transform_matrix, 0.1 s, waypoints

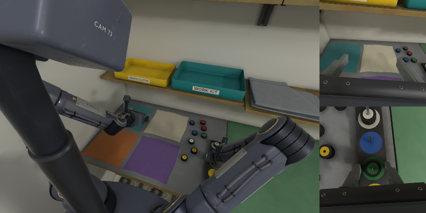R 468 -306 37, 47 -1 -88, -1 -100 0, 54. L 452 104 283, 90 -6 -44, -7 -100 0, 110. Base. Camera -117 -180 819, 74 24 -62, 32 -95 1
right matrix: 0.884 -0.011 0.467 0.468 -0.009 -1.000 -0.006 -0.306 0.467 0.001 -0.884 0.037; gripper: 0.054
left matrix: 0.438 -0.069 0.896 0.452 -0.029 -0.998 -0.063 0.104 0.898 0.002 -0.439 0.283; gripper: 0.110
base: 0.000 0.000 0.000

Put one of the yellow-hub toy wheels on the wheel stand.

right matrix: 0.884 -0.010 0.466 0.468 -0.009 -1.000 -0.005 -0.306 0.466 0.001 -0.885 0.067
left matrix: 0.438 -0.069 0.896 0.452 -0.028 -0.998 -0.063 0.104 0.898 0.002 -0.439 0.282
base: 0.001 0.000 0.000
